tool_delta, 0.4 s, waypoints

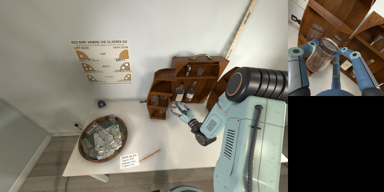R 231 514 462, -39 1 92, 92 -6 39, 36, tips 0 -57 147, 8 6 148, -8 6 148. Base. Head -3 43. Camera 784, 0 68 73, 100 0 0

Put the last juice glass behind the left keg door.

R503498553499492496486t500525498i493485493m508488493 B500500500
